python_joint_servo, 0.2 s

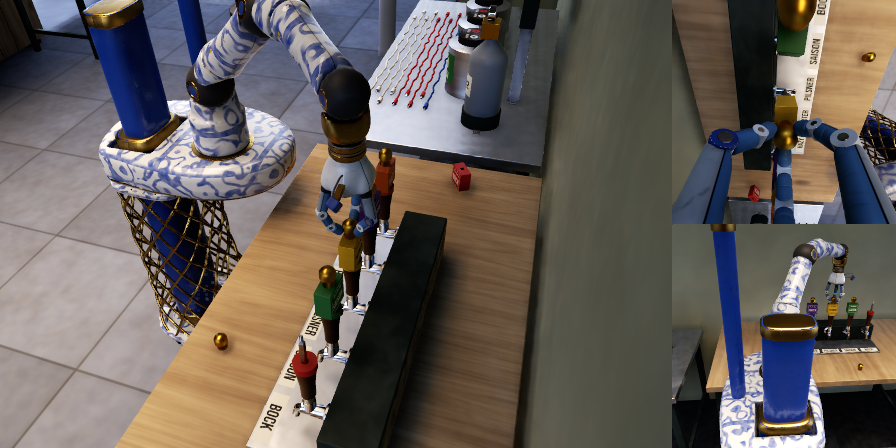R joints 23 42 -27 61 18 80 159, 522 -337 307, 1 0 -100, -90 43 -1, 23, tips 0 -18 146, 18 10 146, -17 10 146. Torso joints 571. Base. Camera 766 -1020 941, -28 70 -66, 94 34 -4
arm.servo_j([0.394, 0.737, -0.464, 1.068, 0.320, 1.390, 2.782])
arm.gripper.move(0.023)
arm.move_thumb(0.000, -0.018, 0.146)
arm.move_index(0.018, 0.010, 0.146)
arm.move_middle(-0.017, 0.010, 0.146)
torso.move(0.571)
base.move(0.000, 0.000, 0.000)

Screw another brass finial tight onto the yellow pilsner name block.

arm.servo_j([0.395, 0.736, -0.463, 1.069, 0.320, 1.389, 2.780])
arm.gripper.move(0.008)
arm.move_thumb(0.000, -0.011, 0.143)
arm.move_index(0.008, 0.005, 0.142)
arm.move_middle(-0.009, 0.004, 0.142)
